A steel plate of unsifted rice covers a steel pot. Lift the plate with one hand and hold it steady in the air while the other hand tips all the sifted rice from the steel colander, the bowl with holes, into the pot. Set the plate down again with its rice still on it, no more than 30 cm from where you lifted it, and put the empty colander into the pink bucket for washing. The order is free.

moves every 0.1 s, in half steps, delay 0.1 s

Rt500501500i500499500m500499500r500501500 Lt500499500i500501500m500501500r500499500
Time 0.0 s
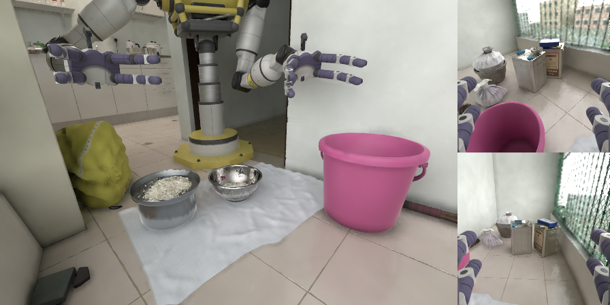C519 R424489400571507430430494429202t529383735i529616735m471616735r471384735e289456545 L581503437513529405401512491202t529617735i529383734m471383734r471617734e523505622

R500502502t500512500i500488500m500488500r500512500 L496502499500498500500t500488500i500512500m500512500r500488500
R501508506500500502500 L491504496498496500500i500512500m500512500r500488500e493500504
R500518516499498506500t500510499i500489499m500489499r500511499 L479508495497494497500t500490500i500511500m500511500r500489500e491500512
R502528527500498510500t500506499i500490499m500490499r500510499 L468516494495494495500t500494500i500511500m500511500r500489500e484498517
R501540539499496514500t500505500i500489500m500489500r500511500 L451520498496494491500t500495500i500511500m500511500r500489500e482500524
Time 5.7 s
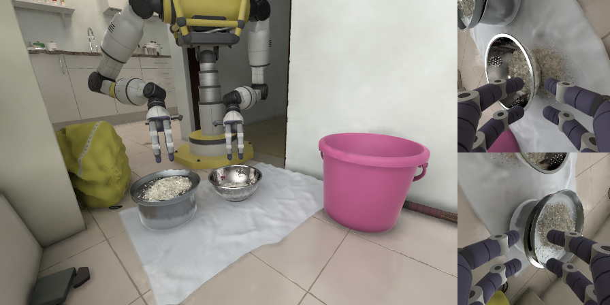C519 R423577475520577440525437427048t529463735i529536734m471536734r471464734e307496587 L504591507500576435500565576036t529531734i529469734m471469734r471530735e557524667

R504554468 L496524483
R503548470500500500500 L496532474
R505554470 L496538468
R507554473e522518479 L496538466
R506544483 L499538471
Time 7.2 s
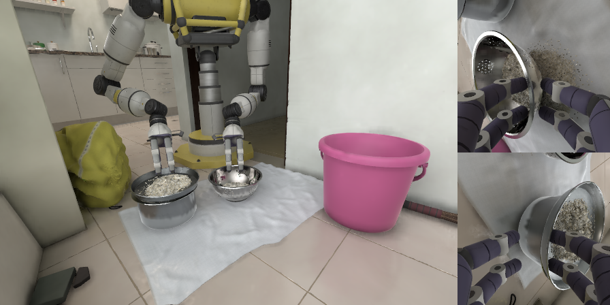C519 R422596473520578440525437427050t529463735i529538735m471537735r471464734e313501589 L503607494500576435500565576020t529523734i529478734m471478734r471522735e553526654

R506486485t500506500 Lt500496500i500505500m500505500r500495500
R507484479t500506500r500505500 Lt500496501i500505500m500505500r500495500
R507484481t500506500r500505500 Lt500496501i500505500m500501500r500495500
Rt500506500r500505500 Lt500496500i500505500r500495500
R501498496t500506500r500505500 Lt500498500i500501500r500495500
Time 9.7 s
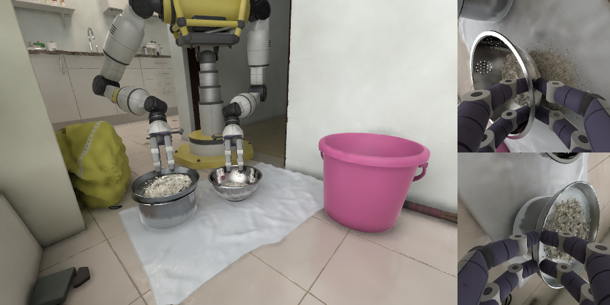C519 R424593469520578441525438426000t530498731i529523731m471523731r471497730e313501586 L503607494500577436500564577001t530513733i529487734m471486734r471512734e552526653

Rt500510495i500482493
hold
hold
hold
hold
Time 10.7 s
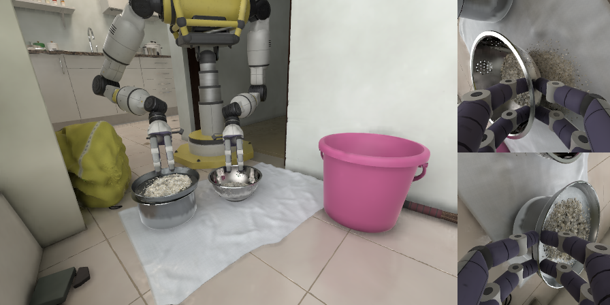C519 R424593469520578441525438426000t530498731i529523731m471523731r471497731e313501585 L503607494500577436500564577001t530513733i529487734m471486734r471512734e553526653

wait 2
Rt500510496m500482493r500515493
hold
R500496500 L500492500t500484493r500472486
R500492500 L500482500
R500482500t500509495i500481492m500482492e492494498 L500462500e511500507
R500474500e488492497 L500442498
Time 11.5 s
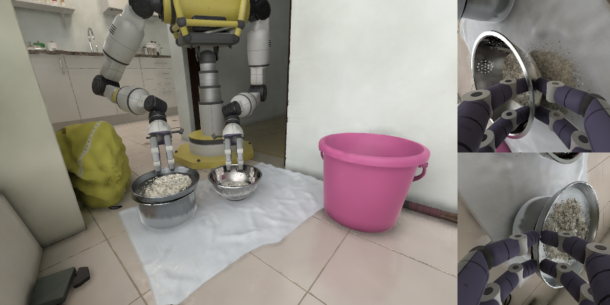C519 R424592470520578441525438426000t530498731i529523731m471523731r471497731e313501585 L503605494500577436500564577001t530514734i529487734m471485734r471512734e553526653

R501464502e490492500 L502422500
R501458502e489492501 L502412500
R501460502e491492502 L502416500
R502464500t500509496m500480491r500514493 L500424498
R502472500 L500442498
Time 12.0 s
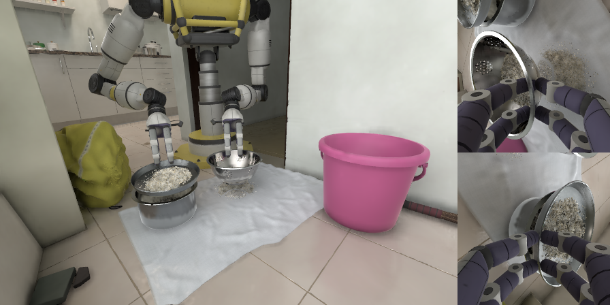C519 R424583470520579442525439425000t530498731i529523732m471524732r471497731e310499583 L503584494500577436500564577001t530513734i529487734m471486734r471512734e555526654

R500484500 L500464498
R500490498 L502482499
R500494500 L500492500
hold
R500498500494500499500
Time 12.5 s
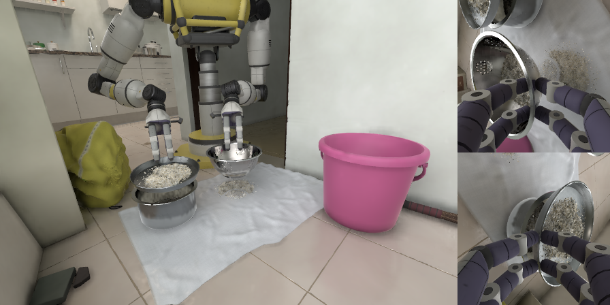C519 R424580470519579442525439425000t530498731i529523732m471524732r471497731e309498583 L503578494500577436500564577001t530514734i529487734m471486734r471512734e554526653

Ri500480491m500479490r500513494
R500498500495500497500
hold
hold
hold
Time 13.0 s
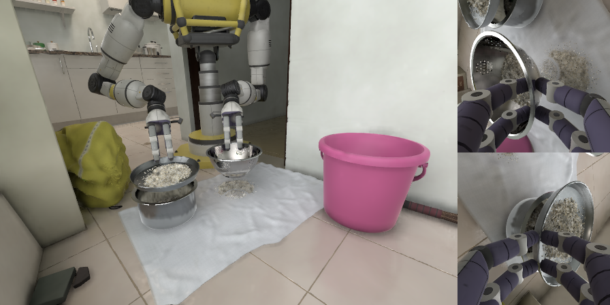C519 R424580470520578441525437426000t530498731i529523732m471524732r471497731e309498584 L503578494500577436500564577001t530514734i529487734m471486734r471512734e554526653

hold
hold
Rt500508496i500479490 L500498500
hold
L500498500
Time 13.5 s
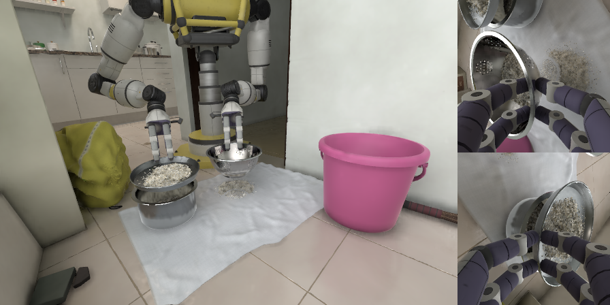C519 R424580470520578441525437426000t530497731i529523732m471524732r471497731e309498584 L503578494500577436500564577001t530514734i529487734m471486734r471512734e553526653

L500498500494500501500
Rt500508497r500512495
R498496500
R498490493
R493482486 L500496498
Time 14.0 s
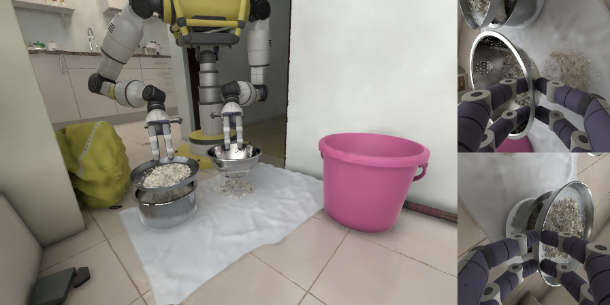C519 R424580470520578441525437426000t530497732i529523732m471523732r471497731e309498584 L503578494500577436500564577001t530514734i529487734m471486734r471512734e554526654

R486472472494500499500 L498494493497502497500
R479462460m500478489 L496490484495504495500
R474448446 L491484471496508493500
R470438437494500499500 L484476455497512489500
R465434432 L478468437496518483500
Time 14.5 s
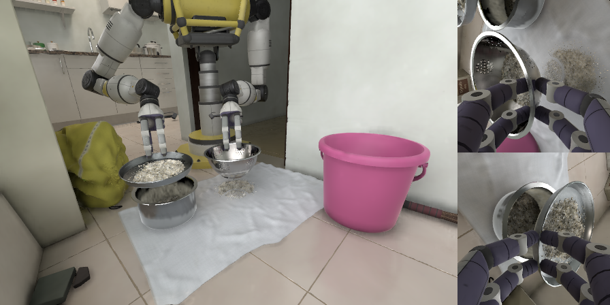C519 R419570460520577440525436427000t530497732i529523732m471523732r471497731e305495577 L501576489501576435506565576001t530514734i529487734m471486734r471512734e554526650

R467434432 L475464428497522481500
R466434430494502499500e471462441 L473462417497524479500
R466434430492502498500e472460446 L469458410497524477500
R467434432e474460454 L471456410496524476500
R467432432493500496500e477460459 L471456410496526476500
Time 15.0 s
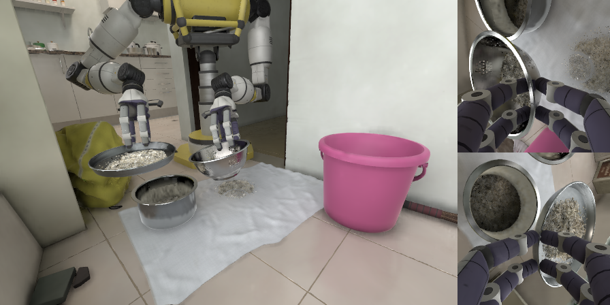C519 R410553442520576438524435428000t530497732i529523731m471523731r471497731e297485561 L494567468504576435534560572001t530514734i529487734m471486734r471512734e553525624

R465432432e479460462 L471458410496526476500
R465432432492500498500e479458460 L470460414497526479500
R466432430492500498500t500507497i500478489r500512495e481458460 L473464425495526478500
R467434432492500498500e484460463 L474470438493524478500
R465434432e485462468 L474476446491524477500
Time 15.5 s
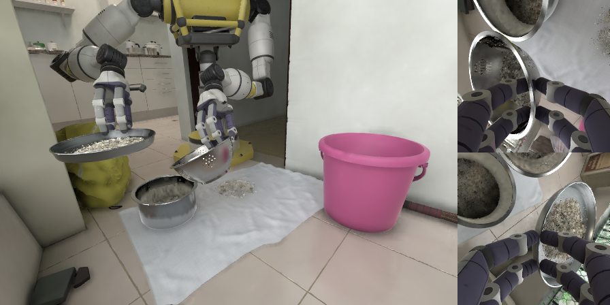C519 R402538425520575437524434429000t530497732i529523731m471523731r471496732e290474548 L487559447506575434560550562000t530514734i529487734m471486734r471512734e552516596

R469440441493500496500e486462472 L479482460489524477500t499485493i501526487m501527487r501471485
R472446446e491468477 L480488470487524476500
R479460460492500498500e496478484 L480494481487522476500
R486470472e500490492 L480494483487522476500
R491482485e502498500 L481496485489524477500
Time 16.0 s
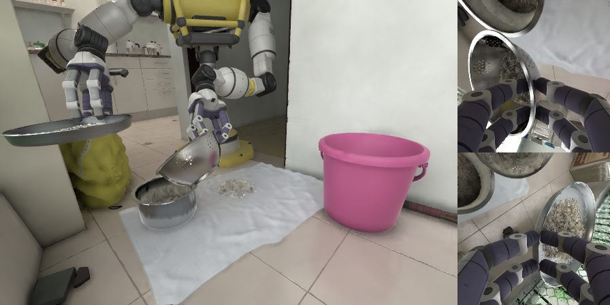C519 R395523410521574436523432430000t530497732i529523731m471522731r471496732e286463539 L481555436510569428582535545000t530514734i529488734m471486734r471512734e552510583

Re501504502 L483496486489522479500
L485496486490520481500m501528486r501474486
L488496489491516485500
L492496492492512490500
R500496500 L493496496495508495500
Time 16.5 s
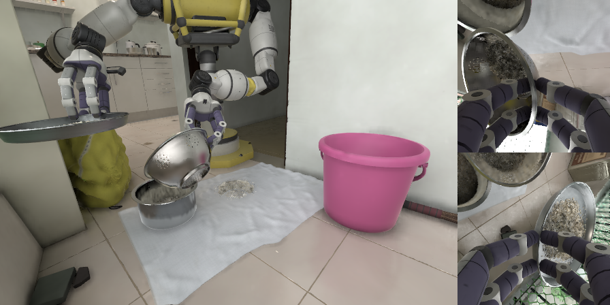C519 R394522408521573435523432431000t530497732i529523731m471522731r471496732e286462539 L477554432510561421595517526000t530514734i529489733m471485735r471510733e555507577

L497496497497504497500
hold
Lt500484493i501524488m501528486r501476487
hold
hold
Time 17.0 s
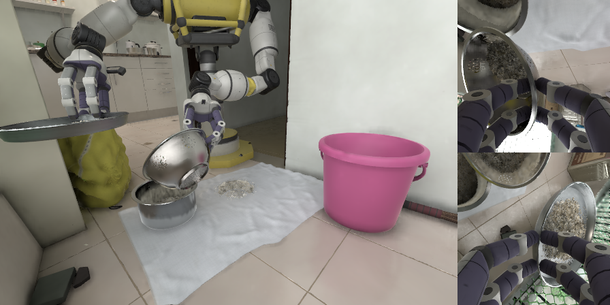C519 R394522408521573435523432431000t530497732i529523731m471522731r471496732e286462539 L476554431510560421596514523000t530514734i529489733m471485735r471510733e556506576

L498496500497500503500
hold
hold
hold
hold
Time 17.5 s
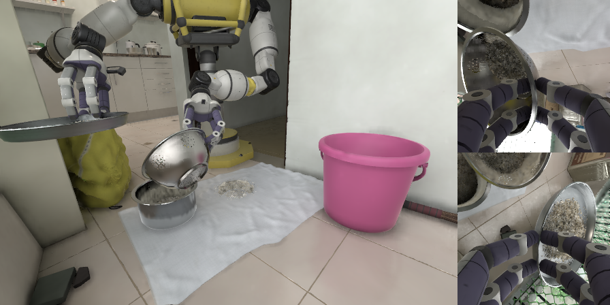C519 R393521408521573435523432431000t530497732i529523731m471522731r471496732e286462539 L476554431510560421596515523000t530514734i529489733m471485735r471509733e555506576

hold
hold
Li501523488m501529485r501476488
hold
hold
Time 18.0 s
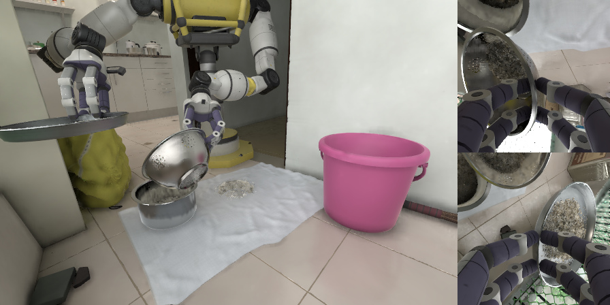C519 R393521408521573435523432431000t530497732i529523731m471522731r471496732e286462539 L476554431510560421596515523000t530514734i529489733m471485735r471509733e556506576

hold
L498496501496502499500
L493496502493504496500
L484496504488508489500e503496495
L478496507486510482500i501523489m501529485r501477488e500494492
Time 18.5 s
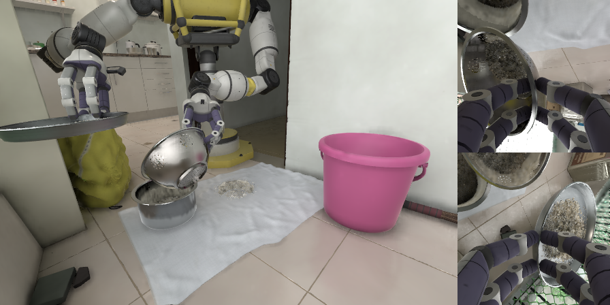C519 R393521408521573435523432431000t530497732i529523731m471522731r471496732e286462539 L475553431510558419597512521000t530514734i529489733m471485734r471509733e556506576

L474496506483514477500e498496493
L472496505481516475500e497500495
L469494507481516475500
L471492507481516477500
L475494508482514479500
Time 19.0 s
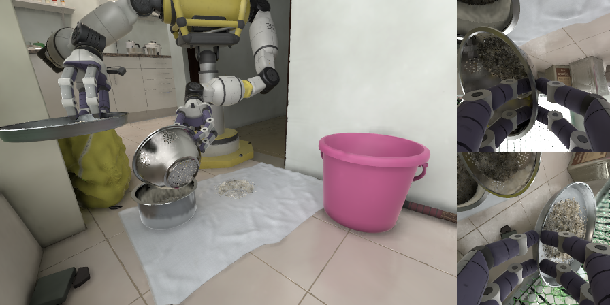C519 R393522408521573435523432431000t530497732i529523731m471522731r471496732e286462539 L468552432512544411599490508000t530514734i529490733m471485734r471509733e555504574

L479494509482512481500
L481494510483510486500t499483493i501521490m501529485r501477489
L483494510482508487500
L485494511483508486500
L485494511483508486500
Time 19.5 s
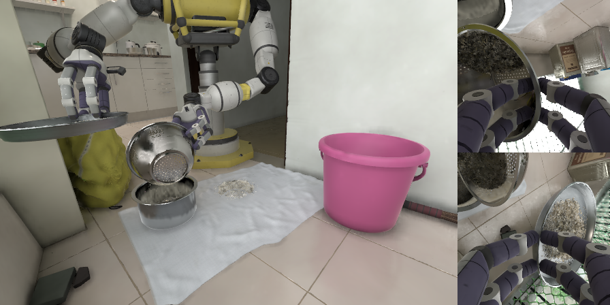C519 R393521408521573435523432431000t530497732i529523731m471522731r471496732e286462539 L462550434509528404596473501000t530514734i529491732m471486734r471509733e554504574

L487492509484508488500
L487494511484508490500
L489496512482508491500e507496496
L490498514482508491500i501520490m501529485r501477488
L491496512482508491500i501519491m501529485r501477488
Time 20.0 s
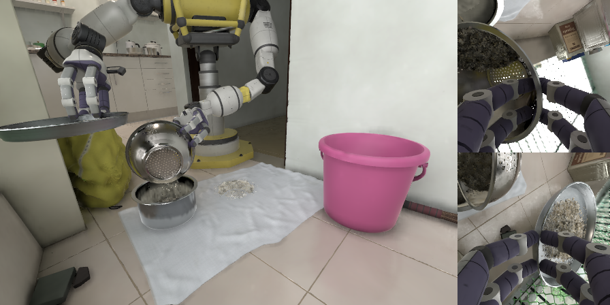C519 R393521408521573435523432431000t530497732i529523731m471522731r471496732e286462539 L459549437505515401592461499000t530515734i529491732m471486734r471509733e554504573

L490498514483508492500
L492498515483508492500
L492498515482508491500
L492500515481508493500
L492500517481508493500t499482492i501518492m501529486r501477489
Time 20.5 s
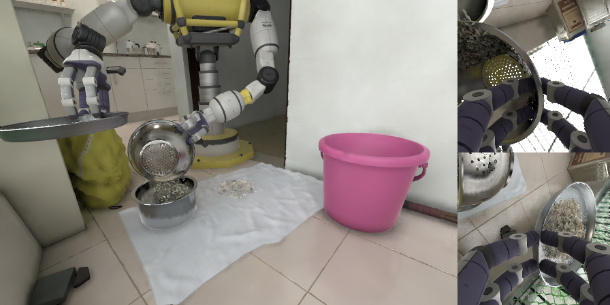C519 R393521408521573435523432431000t530497732i529523731m471522731r471496732e286462539 L456548441498497400587451499000t530515734i529491732m471486734r471510733e555504573

L496502517479510493500i501518492m501529486r501477489
L499504520477510492500i501518492m501529485r501477488
L501508523475510492500
L500510525473512493500
L502512525473512493500i501518492m501528486r501476488
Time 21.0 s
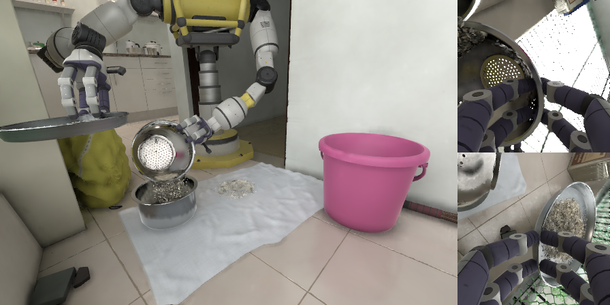C519 R393521408521573435523432431000t530497732i529523731m471522731r471496732e286462539 L455548446488478403583444502000t529514734i529491732m471487733r471510733e554504573

L502512525473512493500i501518492m501528486r501476488
L500510525475512494500
L502508519479510495500
L501504513486506497500
L498502508492502498500
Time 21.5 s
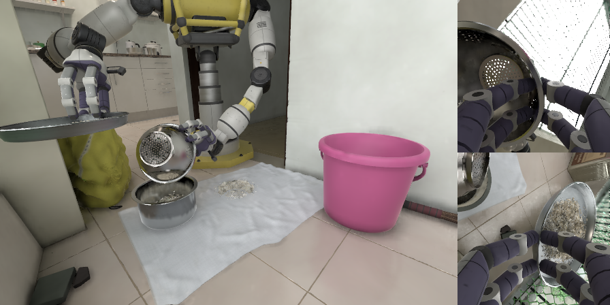C519 R393521408521573435523432431000t530497732i529523731m471522731r471496732e286462539 L454550453476459412580440506000t529514734i529491732m471487733r471510733e547504573

hold
hold
hold
hold
hold
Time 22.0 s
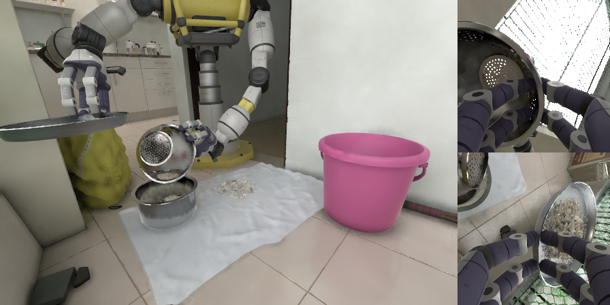C519 R393521408521573435523432431000t530497732i529523731m471522731r471496732e286462539 L454551454474457414579439507000t529514734i529491732m471487733r471510733e544504574

Li501518493m501528486r501476488
Li501518493m501528486r501476488
Li501518493m501528486r501476488
Lt499482491i501518492m501528485r501476487
Li501518492m501528486r501476488
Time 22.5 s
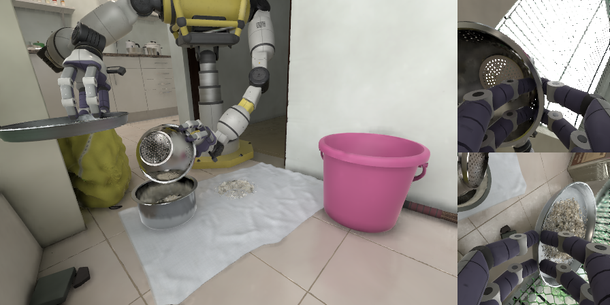C519 R393521408521573435523432431000t530497732i529523731m471522731r471496732e286462539 L454551454474457414579439507000t529514734i529491733m471487733r471510733e544504574

hold
Li501518492m501528486r501476488
Li501517493m501528486r501476488
Li501517493m501528486r501476488
Li501517493m501528486r501476488e509494488
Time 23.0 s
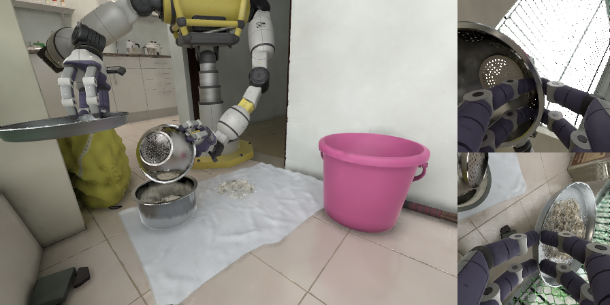C519 R393521408521573435523432431000t530497732i529523731m471522731r471496732e286462539 L454551454474457414579439507000t529514734i529491732m471487733r471510733e544504574

Li501517493m501528486r501476488e507486479
Li501517493m501528486r501476488e504478468
Li501517493m501528486r501476488e500468457
Li501517493m501528486r501476488e495460445
Le489452436
Le483442426
L502498500e477432418
L512496495501502506500e483428411
L529490484501502513500e499440430
L554484472504504524500e524464463
L561482468510508535500e542480481
